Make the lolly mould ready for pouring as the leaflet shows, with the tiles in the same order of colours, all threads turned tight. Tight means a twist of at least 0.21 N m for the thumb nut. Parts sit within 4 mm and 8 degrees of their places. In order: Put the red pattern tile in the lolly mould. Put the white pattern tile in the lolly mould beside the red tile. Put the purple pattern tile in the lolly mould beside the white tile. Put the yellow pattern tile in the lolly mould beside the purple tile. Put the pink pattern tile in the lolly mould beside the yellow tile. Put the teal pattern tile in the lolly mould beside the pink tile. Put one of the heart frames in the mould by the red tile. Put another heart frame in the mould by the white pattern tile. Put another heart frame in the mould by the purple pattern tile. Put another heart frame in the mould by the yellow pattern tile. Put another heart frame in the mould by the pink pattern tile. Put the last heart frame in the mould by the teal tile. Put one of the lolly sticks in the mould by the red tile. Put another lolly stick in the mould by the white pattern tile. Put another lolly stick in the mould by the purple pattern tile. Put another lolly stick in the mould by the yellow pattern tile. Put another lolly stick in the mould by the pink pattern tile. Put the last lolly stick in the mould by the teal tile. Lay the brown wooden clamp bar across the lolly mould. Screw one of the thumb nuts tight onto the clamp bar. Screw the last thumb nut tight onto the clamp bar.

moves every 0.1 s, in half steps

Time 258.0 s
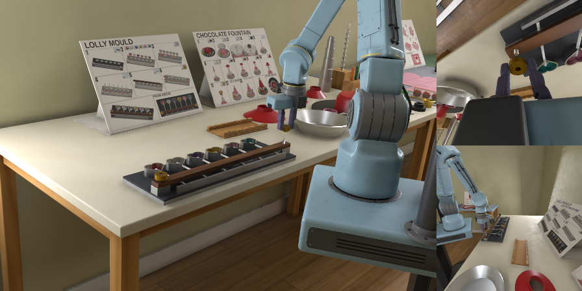C520 R560609592500600499413500450027e595488569

hold
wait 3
R498502500
R498506498
R500510498502500500500
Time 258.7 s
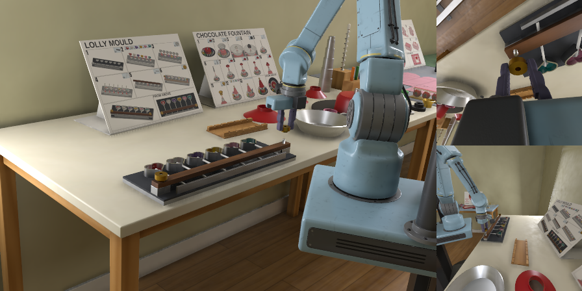C520 R560610591500600499413500450027e594488570

R502512500
R500512500
R500510500
R500510500
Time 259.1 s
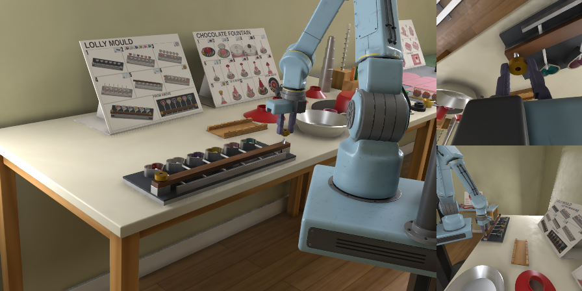C520 R560612591500600500413500450027e592489571

R500510500500508500500
R500510498500516500500
R500506496500526500500
R500504496500534500500
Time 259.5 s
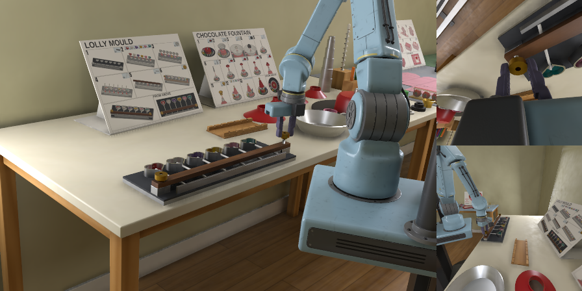C520 R560614591500600500408500460027e590490572

R500504496500536500500
R500504496500536500500
R500504496500536500500
R500504496500534500500
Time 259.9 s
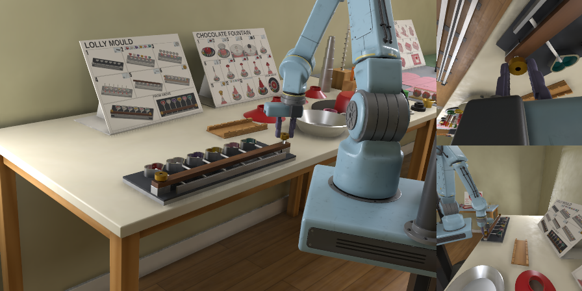C520 R560615590500600500401500484027e587489571

R500506496500536500500
R500506496500536500500
R498506496500532500500
R498506496500526500500
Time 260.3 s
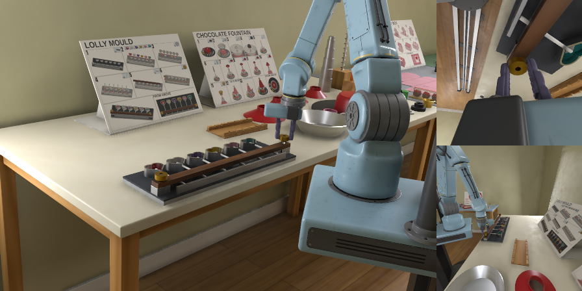C520 R560617589500600500401500514027e584489571

R498504498500516500500
R500500500500496500500
hold
hold
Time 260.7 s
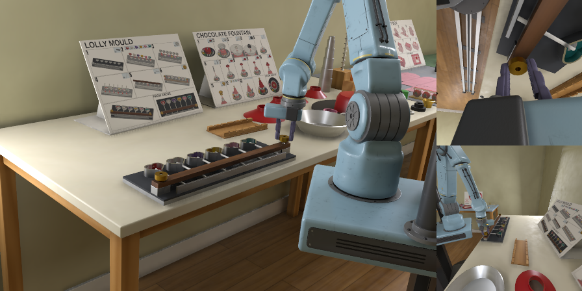C520 R560617589500600500401500517027e583489571

hold
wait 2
R498500498500526500500
R496500496500554500500
R493500493500580500500
